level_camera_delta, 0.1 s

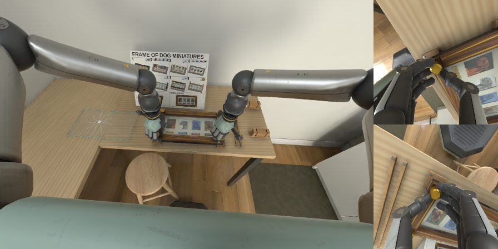R 165 590 348, -4 100 -2, -88 -5 -48, 17, tips 0 -18 145, 23 11 145, 0 17 147, -23 7 145. L -137 589 357, -2 100 -3, 56 3 83, 15, tips 0 18 144, 23 -11 147, 0 -15 147, -23 -8 145. Base. Head 4 54. Camera 646, 0 82 58, 100 0 0

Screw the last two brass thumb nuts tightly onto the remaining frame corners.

R505499502499558500485t500502499i500499500m500494498r500500500 L499500495500558500485t500496499i500503499m500504498r500498501 E499500
